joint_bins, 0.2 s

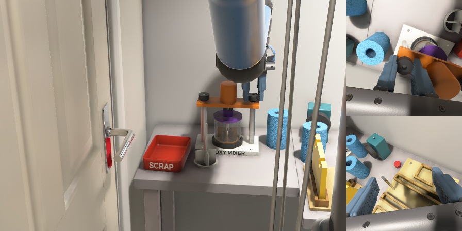R joints 19 6 103 42 -79 125, 581 -234 196, 60 49 -63, 63 -78 -1, 94. L joints -5 32 70 0 -102 14, 621 168 146, 0 0 -100, -16 99 0, 28. Torso joints 816. Base. Camera -775 181 666, 91 13 -38, 13 -99 -1

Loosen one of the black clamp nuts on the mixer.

128 128 128 128 128 128 255 128 127 129 128 127 214 0 128 128 128 128
